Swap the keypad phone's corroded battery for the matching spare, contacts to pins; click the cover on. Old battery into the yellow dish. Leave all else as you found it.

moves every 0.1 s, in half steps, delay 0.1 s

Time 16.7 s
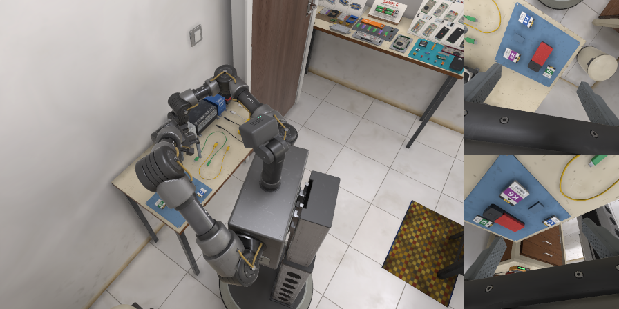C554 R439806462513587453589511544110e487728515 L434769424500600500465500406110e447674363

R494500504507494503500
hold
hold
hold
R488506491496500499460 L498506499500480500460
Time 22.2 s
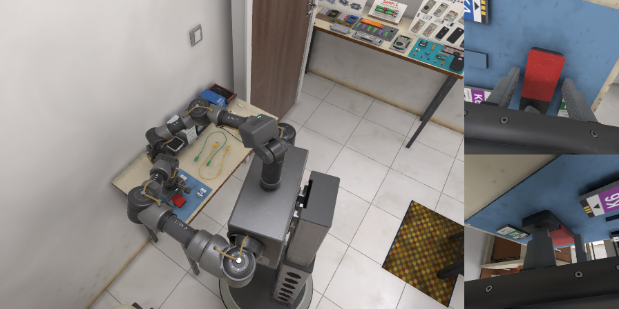C554 R415830433518579441588514545000e460749486 L425833424500600500438500421062e417738369

hold
hold
L498500499500500500460
L500500500500500500460
L500500500500500500460
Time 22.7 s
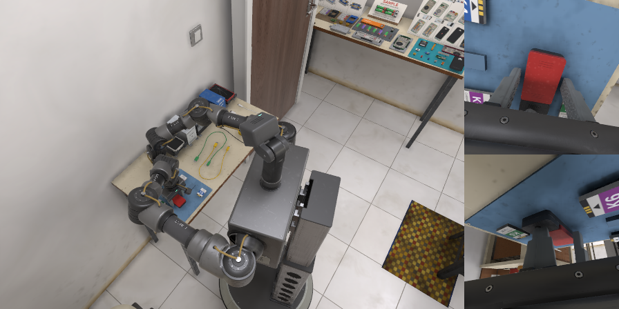C554 R415830433518579441588514545000e460749486 L425833424500600500438500421048e417739369

L500500500500500500460
L500500500500500500490
L500500500500500500490
L500500500500500500490
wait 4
L500494500
R503514497 L500486500
L501474496
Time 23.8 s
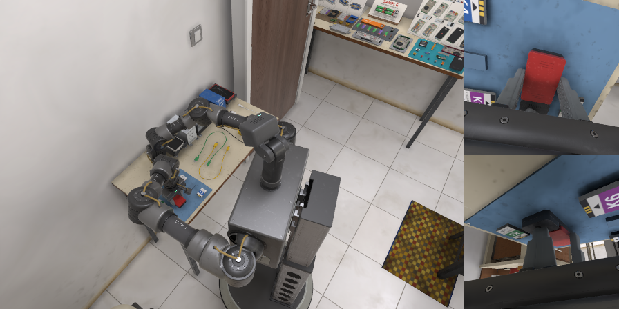C554 R415830433518579441588514545000e460749486 L425832424499600501438500421047e417738369

R503512497 L503468491
R501504498 L504466489
R501496498 L506468489
R501494498 L505480493
R500494500
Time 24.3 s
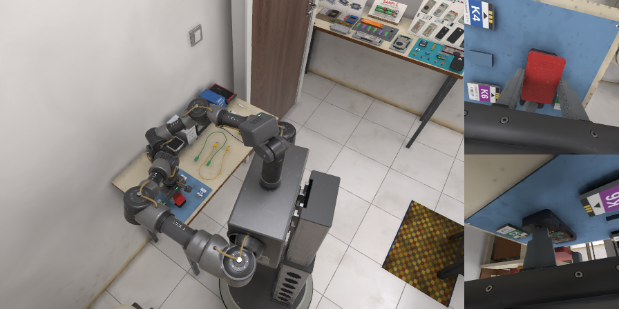C554 R415830432518579441588514545000e460748486 L426825422499600501438500421047e416733366

hold
hold
hold
R503488499504498501540 L492500486
R506478496509496505540 L483500470500502500500
R511482489519490513540 L469500450500504500500
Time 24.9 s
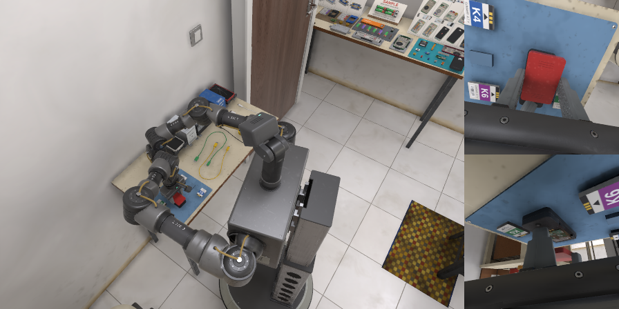C554 R415828432518580442588514546000e461746487 L425824420499600500438500421047e414733364

R517494483529484519540 L457500433498506499500e468490437
R522500481535480521532 L449500419498506499500e465490423
R522502481537478522500 L446500411500508500500e468486415
R523502483537476520500 L446502411500508500500
R523500483538476518500 L443500413500508500500
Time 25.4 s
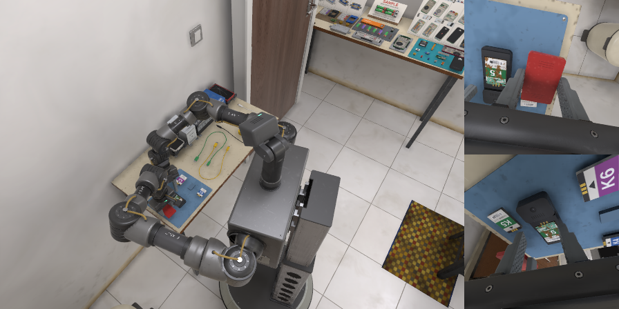C554 R419827428510594468577514563047e459737485 L414825402499600500434500425047e406731344

R521500484539478517500 L445500413500506500500
R521500484537478514500 L443500413498506499500
R516498487528482510500 L446500416498506499500
R512498492519488505500 L451500424500506500500e494490431
R505500498510494502500 L465500444
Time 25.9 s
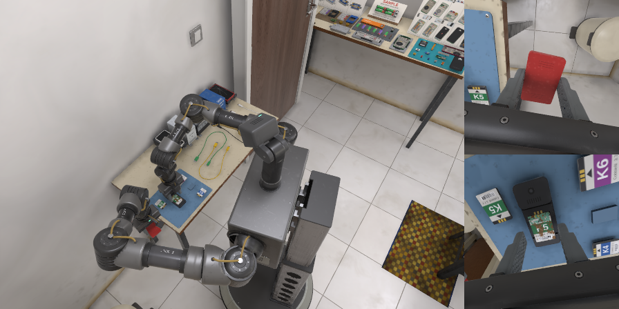C554 R424827425501600497563502578047e454731472 L400825380500600500429500429047e403730323

R502500501504498501500 L477500464499504502500
L489500483
L496500494
hold
hold
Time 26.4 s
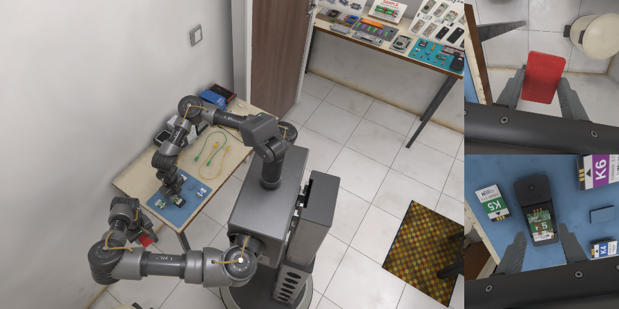C554 R425827425500600500561500579047e453730471 L396825373499600500428500431047e403729319

R501516498
R500532500500502500500
R502536501
R499526502
R500516500
